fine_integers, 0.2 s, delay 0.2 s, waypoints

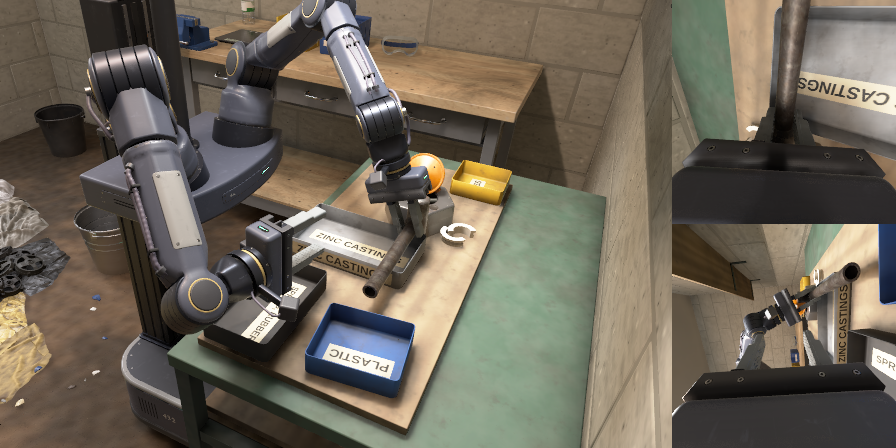R 522 -340 1055, 26 96 -2, -1 -1 -100, 56. L 610 -106 950, 37 0 -93, -93 0 -37, 24. Base. Camera 812 -927 1501, -34 77 -55, 90 43 4
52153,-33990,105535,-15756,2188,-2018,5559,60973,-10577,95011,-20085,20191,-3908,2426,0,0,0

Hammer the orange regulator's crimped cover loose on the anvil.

52163,-33952,105511,-15745,2237,-2111,5559,60973,-10577,100011,-20082,20222,-3885,0,5,-80,-8
